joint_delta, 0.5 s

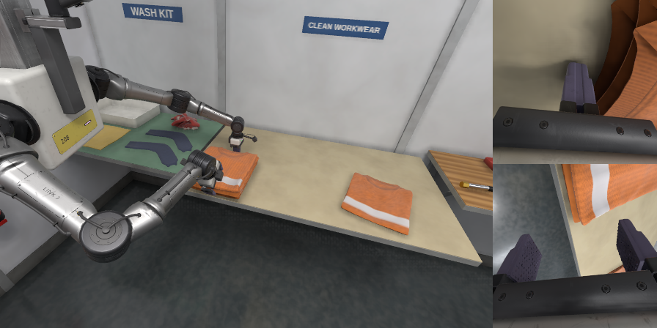R joints 59 24 -70 94 71 -64 -105, 544 16 972, 13 56 -82, 18 80 57, 94. L joints 60 42 -77 45 81 -69 -12, 605 481 818, 0 -1 -100, -25 -97 1, 0. Torso joints 396. Base. Camera 664 -709 1555, 0 82 -57, 100 3 5

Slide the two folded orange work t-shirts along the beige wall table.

R500499500500500500500500 L500500500499501500499500 B497488500
